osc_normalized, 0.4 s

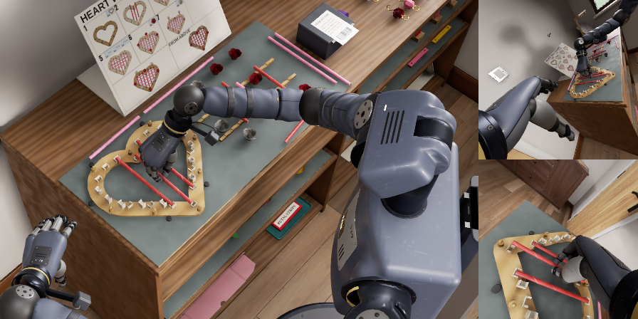R 541 -268 42, 0 0 -100, 61 79 0, 0, tips 15 38 124, 16 55 125, 7 45 63, -10 43 56, -22 41 51. L 661 70 247, -3 -40 -91, -5 91 -40, 96, tips 15 12 123, 21 -106 124, 4 -106 125, -13 -107 122, -28 -104 102. Camera 296 711 1621, 3 -56 -83, -99 -14 5

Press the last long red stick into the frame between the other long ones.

[-0.011, -0.016, -0.055, 0.000, 0.000, 0.000, 1.00, 0.000, 0.000, 0.000, 0.000, 0.000, 0.000, 0.000, 0.000, 0.000, 0.000, 0.000, 0.000, 0.000, 0.000, 0.000, 0.000, 0.000, 0.000, 0.000, 0.000, 0.000, -1.00, 0.000, 0.000, 0.000, 0.000, 0.000, 0.000, 0.000, 0.000, 0.000, 0.000, 0.000, 0.000, 0.000, 0.000, 0.000]
